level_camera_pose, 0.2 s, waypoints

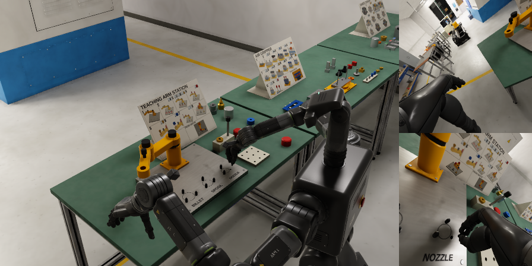R 118 1171 1602, 0 100 1, -45 -1 90, 2, tips 16 37 124, 24 53 125, 6 56 125, -10 42 56, -22 41 51. L -211 852 857, 0 100 0, 83 0 -56, 96, tips 15 12 123, 21 -106 124, 4 -106 125, -13 -107 122, -28 -104 102. Base. Camera 1234, -2 53 85, 100 3 0
R529793651500600501455499590002t500500500i500500500m500500500r500500500l500500500 L447713464500600500583500444096t500500500i500500500m500500500r500500500l500500500 B500500500

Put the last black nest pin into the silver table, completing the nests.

R527793648500600500455500589000t500509497i499496498m500493497r500501499
